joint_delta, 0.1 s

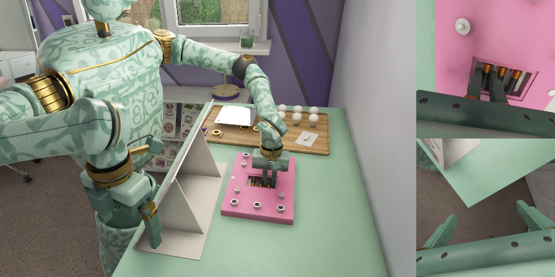R joints 120 61 -100 94 -120 120 -100, 508 -369 282, 0 1 -100, 100 3 0, 110. L joints 87 23 -100 73 -122 85 -44, 566 136 20, 1 -2 -100, -94 -33 0, 14. Torso joints 274. Base. Camera 854 -590 700, -49 68 -54, 84 55 -7

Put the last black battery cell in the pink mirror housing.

L502500500500501502499513 B500500500
